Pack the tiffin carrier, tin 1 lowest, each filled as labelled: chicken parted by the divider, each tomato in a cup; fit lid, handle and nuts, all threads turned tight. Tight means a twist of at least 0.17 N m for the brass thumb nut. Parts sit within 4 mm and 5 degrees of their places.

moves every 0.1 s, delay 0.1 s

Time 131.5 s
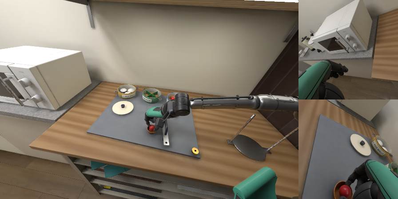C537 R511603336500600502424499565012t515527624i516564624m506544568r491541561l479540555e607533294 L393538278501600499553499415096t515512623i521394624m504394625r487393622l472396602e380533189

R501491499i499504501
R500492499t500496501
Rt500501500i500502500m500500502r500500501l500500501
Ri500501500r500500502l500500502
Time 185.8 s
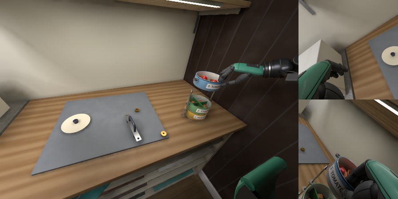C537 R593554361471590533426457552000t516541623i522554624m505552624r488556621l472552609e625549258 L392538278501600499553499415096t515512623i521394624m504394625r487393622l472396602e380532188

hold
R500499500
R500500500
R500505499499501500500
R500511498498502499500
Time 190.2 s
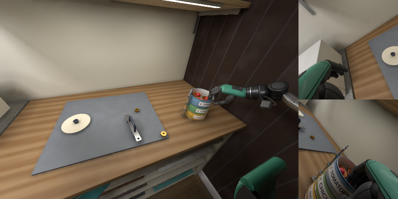C537 R593579361473591531426460554018t514531623i519565624m503563625r488566622l475551609e625554253 L392538278501600499553499415096t515512623i521394624m504394625r487393622l472396602e380533188

R500476499t500499501i501500501m501501500
R499478499
R499484500t500499501m501502501
R500491500
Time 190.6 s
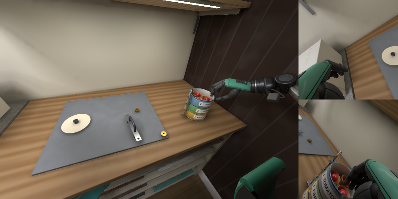C537 R593571361473591531426460554019t514530624i520565625m504563625r488566622l475551609e625552254 L392538278501600499553499415096t515512623i521394624m504394625r487393622l472396602e380533188

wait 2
R500500500
hold
Rt500498500i501502501
Rt500490502i501510502m500507501r500495497l500499500
Rt500476502i502526502m500516502r501482485l504491493
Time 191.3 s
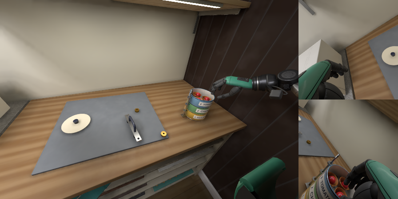C537 R593569361473591531426460554022t514529624i521566625m504565626r488566622l475551609e625552255 L392538278501600499553499415096t515512623i521394624m504394625r487393622l472396602e380533188

Rt501468500i502530500m501531501r502473463l507483475
Rt501469497i502529497m502533499r502480453l505487459
Rt501480497l500496462
Rt501489498m501513498r500500483l498504479
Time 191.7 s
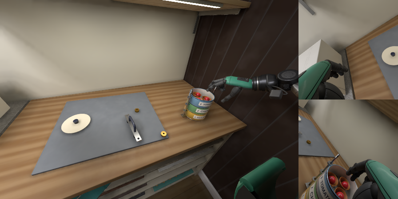C537 R593569361473591531426460554090t515495625i523600625m505598627r490538579l481534575e625552255 L392538278501600499553499415096t515512623i521394624m504394625r487393622l472396602e380533188

Ri500503499r500500495l499503493
Ri500501500r500500498l500501498
Rr500500498
Rr500500498l500500499
R498495500t499509501i500491501m500495500r500501497l500501498
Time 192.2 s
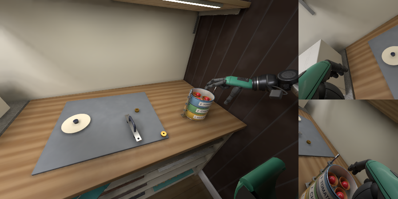C537 R593569361473591531426460554096t516488623i524606624m506606625r490539569l479538562e625552255 L392538278501600499553499415096t515512623i521394624m504394625r487393622l472396602e380533188

R495486499499500499500t499515501i500485501m500490500
R482481498t500515501i500486501m500488500e500498504
R462485496498500498500t500512500i500489500m500488500e500497504
R444492495497501498500t500512500i500489500m500488500e500495506
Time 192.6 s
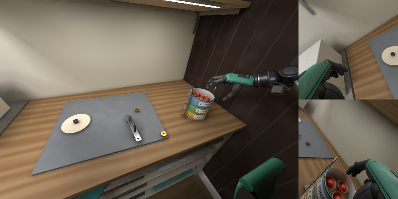C537 R590564361474592530426461554078t515501624i523592626m506597625r490540566l479539560e625551255 L392538278501600499553499415096t515512623i521394624m504394625r487393622l472396602e380532188

R432496494497501497500t500514500i500490500m500488500e500490510
R428500492497501497500t500513500i500489500m500488500
R427499492497500497500t500509500i500490500m500488500
R427499492496501498500t500502500i500495500m500495500
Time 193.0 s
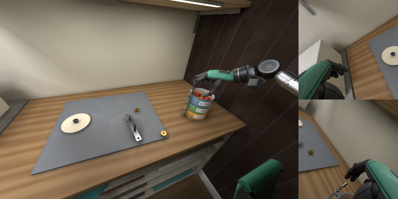C537 R562562358479594527425467557047t515518624i523578626m506580625r490540566l479539560e625545262 L393538278501600499553499415096t515512623i521394624m504394625r487393622l472396602e380532188

R427499493496501498500t500502500i500496500m500495500
R427499492497501498500i500497499m500498499
R427499492497501498500t501511498i500493499m500494499r500501498l500501498
R427499492497501498500t501500500i500499500m500499500r500501500l500501500e473474550
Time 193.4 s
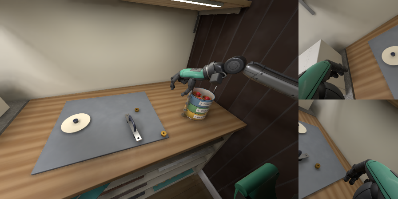C537 R536562356482596523424472559039t515520624i523572625m506575625r490540566l479539560e622538273 L393537278501600499553499415096t515512623i521394624m504394625r487393622l472396602e380532188

R427499493496501497500t501507499i500497500m500496500r500501499l500500499e465470550
R427499493497501497500t500496501i500503501m500501501r500500501l500499501e458468549 Le500500500
R427500493497501498500i500503500e451470546
R427500493497501498500
